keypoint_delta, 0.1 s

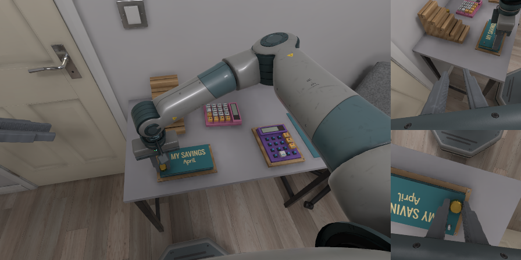R -114 612 302, 0 100 0, -96 0 -29, 25. L -403 414 307, 54 71 45, 64 0 -77, 30. Base. Head -10 53. Camera 658, 0 80 61, 100 0 0

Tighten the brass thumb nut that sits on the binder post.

R500500500476500479524500520 L500500500 B500500500
